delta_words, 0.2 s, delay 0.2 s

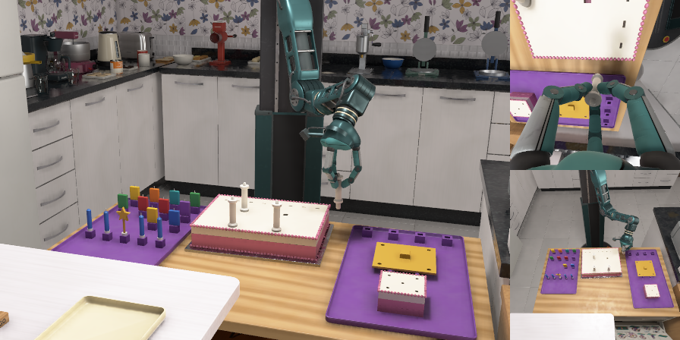R 218 491 1506, -1 100 -6, 69 5 72, 9, tips 0 -13 150, 11 6 150, -11 6 150. Base. Camera 653, 0 29 96, 100 -1 0

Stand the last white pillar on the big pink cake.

R left 64 up 8 away 6 tipaway 1 cw 17 tipleft 1 open 5t500522487i473484478m527484478 B500500500
